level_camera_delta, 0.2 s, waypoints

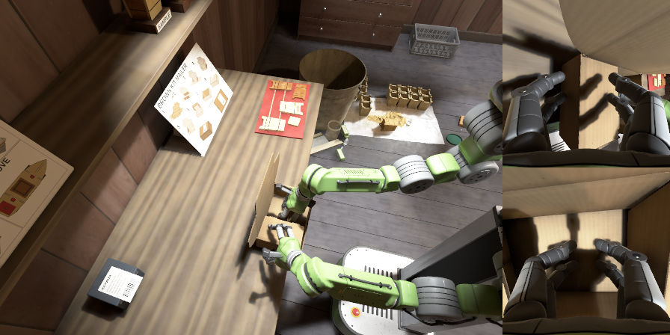R 103 971 462, -29 96 4, 34 7 94, 26, tips 18 -21 146, 18 21 147, -18 21 146, -18 -21 146. L 44 914 334, -36 68 63, 25 -58 77, 64, tips 19 40 146, 18 -40 146, -18 -40 146, -18 42 147. Base. Camera 996, -2 83 56, 100 3 0

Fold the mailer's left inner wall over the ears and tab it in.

R505516502500500499501t500500500i500500499m500525504r500500500 L499501501500500500501t500500500i500500500m500500500r500497500 B500500500
